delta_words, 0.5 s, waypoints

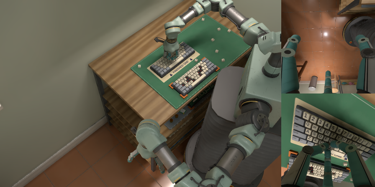R 130 1316 1098, 0 100 1, 81 0 59, 8, tips 0 -7 146, 14 7 147, -13 6 146. L -5 1142 418, 0 100 0, 34 0 94, 142, tips 0 82 147, 71 -41 147, -71 -41 147. Base. Camera 1386, -3 84 54, 100 4 0

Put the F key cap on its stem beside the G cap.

R right 58 near 72 cw 47 close 8t500503498i492497497m508497496 L left 1 tipaway 0 B500500500
